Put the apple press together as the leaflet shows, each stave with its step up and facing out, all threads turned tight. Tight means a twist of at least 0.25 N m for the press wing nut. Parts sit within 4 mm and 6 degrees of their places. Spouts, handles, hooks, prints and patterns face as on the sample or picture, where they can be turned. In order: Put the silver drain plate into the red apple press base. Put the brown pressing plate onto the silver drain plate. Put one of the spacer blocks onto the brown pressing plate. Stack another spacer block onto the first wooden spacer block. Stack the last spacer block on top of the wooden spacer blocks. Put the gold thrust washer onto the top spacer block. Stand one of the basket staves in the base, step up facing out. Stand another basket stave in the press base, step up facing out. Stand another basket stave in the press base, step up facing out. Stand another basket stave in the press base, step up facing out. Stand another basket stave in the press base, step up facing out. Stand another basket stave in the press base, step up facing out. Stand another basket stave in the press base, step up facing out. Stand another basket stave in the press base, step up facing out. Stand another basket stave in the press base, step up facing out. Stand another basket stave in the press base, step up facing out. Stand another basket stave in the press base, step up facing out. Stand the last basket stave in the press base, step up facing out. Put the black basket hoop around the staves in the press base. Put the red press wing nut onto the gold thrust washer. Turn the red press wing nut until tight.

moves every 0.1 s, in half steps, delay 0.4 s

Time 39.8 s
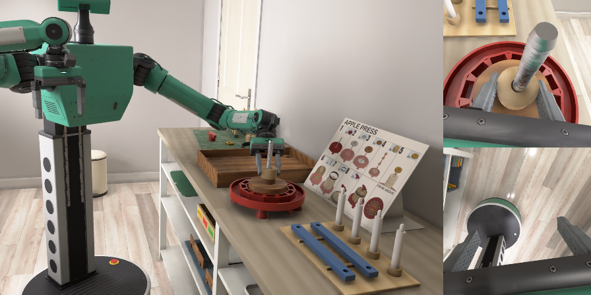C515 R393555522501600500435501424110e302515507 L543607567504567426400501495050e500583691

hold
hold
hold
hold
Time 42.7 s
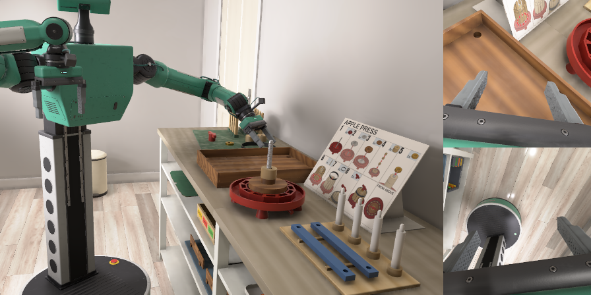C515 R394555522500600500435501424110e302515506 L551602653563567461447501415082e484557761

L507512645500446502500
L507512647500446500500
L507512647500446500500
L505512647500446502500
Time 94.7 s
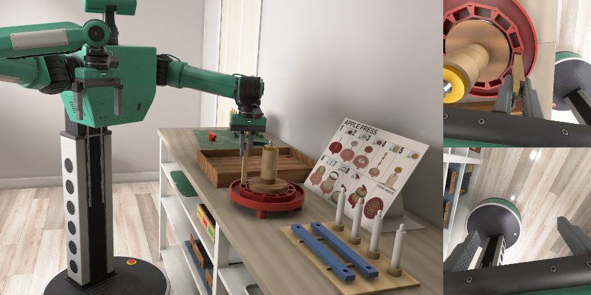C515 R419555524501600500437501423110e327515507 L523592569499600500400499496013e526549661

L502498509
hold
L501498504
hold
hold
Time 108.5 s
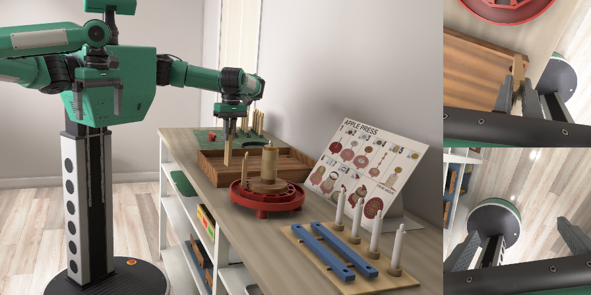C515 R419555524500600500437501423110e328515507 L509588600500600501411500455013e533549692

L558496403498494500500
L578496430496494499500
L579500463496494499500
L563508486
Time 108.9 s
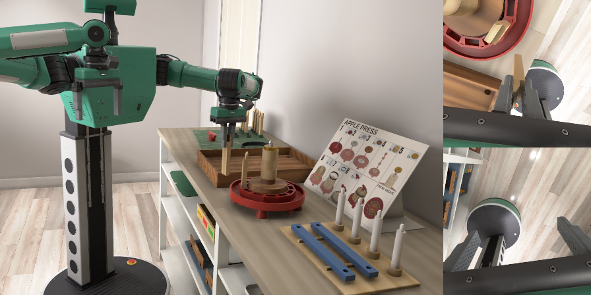C515 R419556524501600500437501423110e328515507 L508587573500600502413501451013e528546665

L539520499
L518526502
L505518503
hold
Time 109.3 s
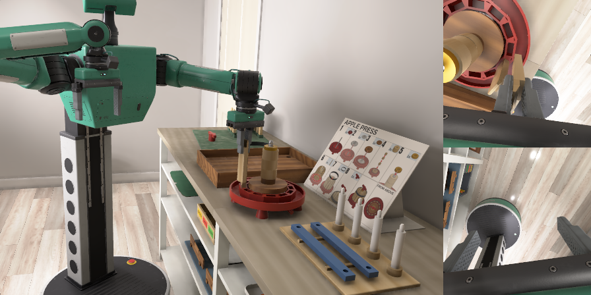C515 R419556524500600500437501423110e328515507 L523588559499600501415500447013e522543651

hold
hold
hold
L499498504
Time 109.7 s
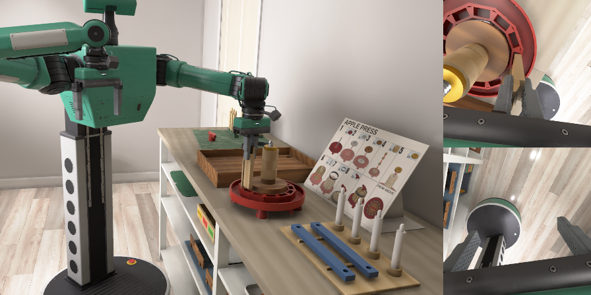C515 R419556524501600500437501423110e327515507 L526592558500600501415500448013e522545651

L501498506
L502498509
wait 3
L500506502500498500500
L500514502
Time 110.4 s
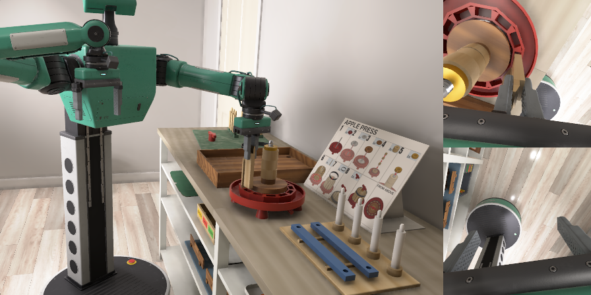C515 R419556524501600501437501423110e328515507 L526592559500600500415500448013e523545652

L500518502
L500518502
L499522504
L499526504
L499522504
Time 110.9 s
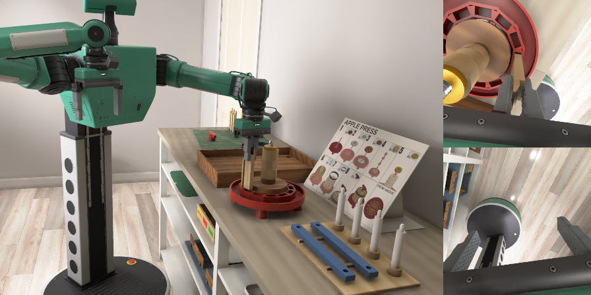C515 R419556524501600501437501423110e328515507 L526594559500600501415500447013e523546652

L499512504
L499504504
hold
hold
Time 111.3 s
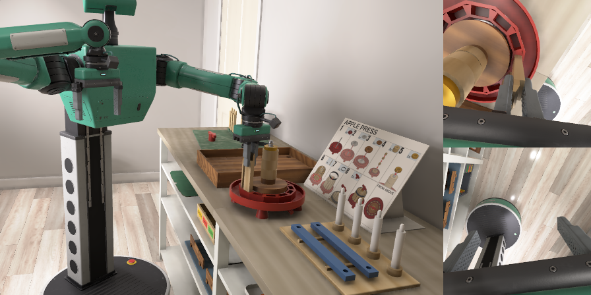C515 R419556524501600500437501423110e328515507 L526599559500600501415500447013e522548652

L500500502500500500527
hold
hold
L499498504
hold
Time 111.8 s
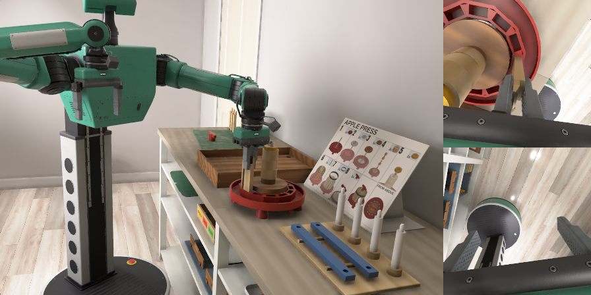C515 R419556524501600500437501423110e328515507 L526600559500600500415500447013e522549652

hold
hold
hold
hold
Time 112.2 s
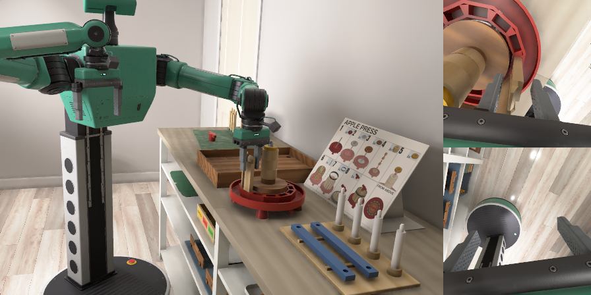C515 R419556524501600501437501423110e328515507 L526600559500600500415500447040e522549652

hold
hold
L499484504
L499464504
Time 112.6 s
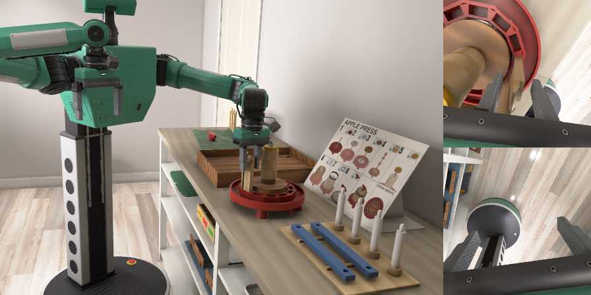C515 R419556524501600500437501423110e328515507 L526600559500600500415500447040e522549652

L499438506
L500424510
L500438527
L501464548500502502500
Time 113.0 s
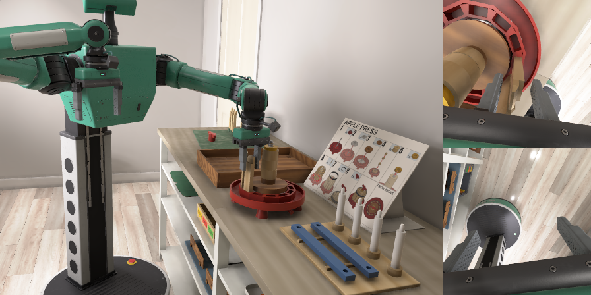C515 R419556524501600501437501423110e328515507 L526599559500600501415500447040e522548652

L506488579500504502500
L508498607500504500500
L509502627500506500500
L511504636500506500500
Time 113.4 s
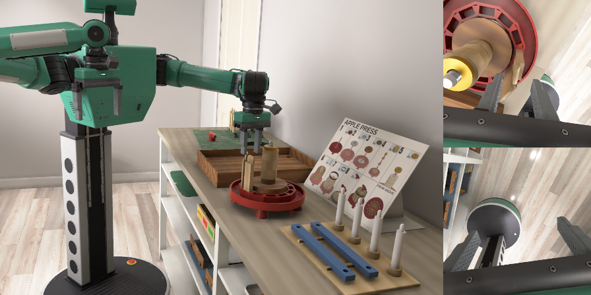C515 R418556524501600501437501423110e328515507 L526586561500600500415500447040e524542654

L513504639502506500500
L515504639502506500500
L517504639502506500500
L517504639500506502500
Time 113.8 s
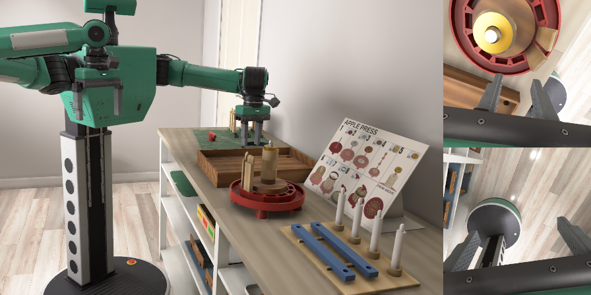C515 R419556524501600501437501423110e328515507 L527585581500600500414500450040e531543673

L517502639500506502500
L519504640502508500500
L517504639502508500500
L517504638502506500500
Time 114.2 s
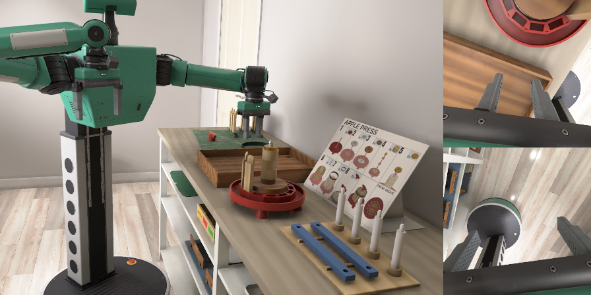C515 R419556524501600501437501423110e327515507 L531586609500600500412500453040e534545701

L517502638500506500500
L517502638500506500500
L515504637502506500500
L516502635502506500500
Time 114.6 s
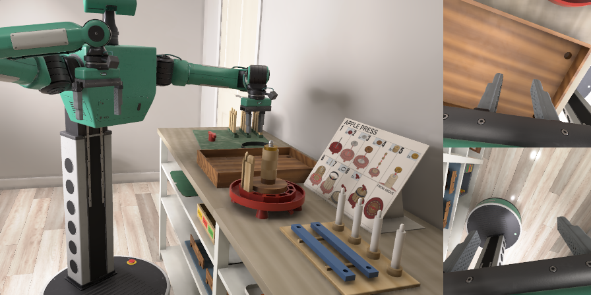C515 R419555524501600501437501423110e328515507 L535587642500600500409500459040e526544737

L516502635500506500500
L518502636500506500500
L518502636500506498500
L516502635500506498500
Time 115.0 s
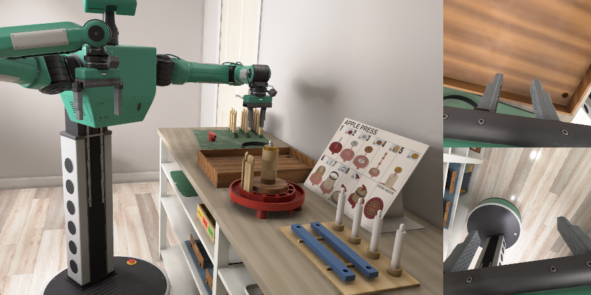C515 R419555524501600500437501423110e328515507 L539588667500600500407500462040e515541757

L516502635502506500500e417476557
L516502635502506500500e419482549
L518502636500506500500e425480538
L517502638500506500500e431478531
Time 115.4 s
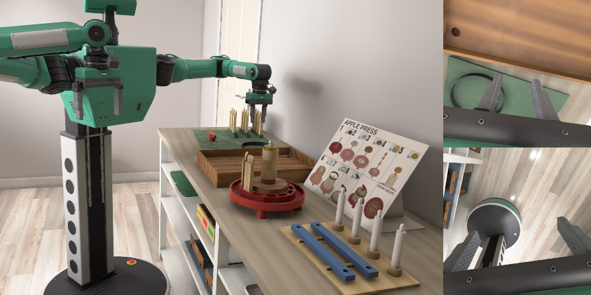C515 R419555524500600500437501423110e328515507 L543588699500600500406500467040e491531780

L516502635500506498500e439484525
L516502633500506498500e450492519
L516502635502506499500
L516502635502506499500
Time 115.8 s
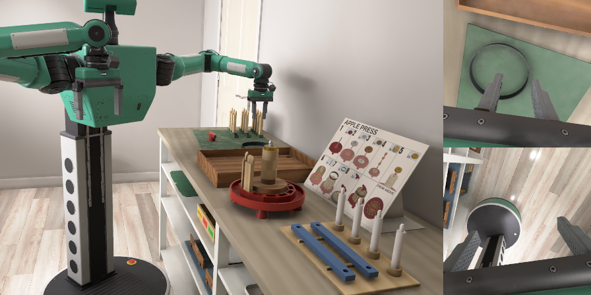C515 R419556524500600500437501423110e328516507 L547589728500600500404499471040e475527789

L516502635502506500500
L516502635500506500500e489502504
L518502636500506498500e493508503
L516502633502506499500e500508500
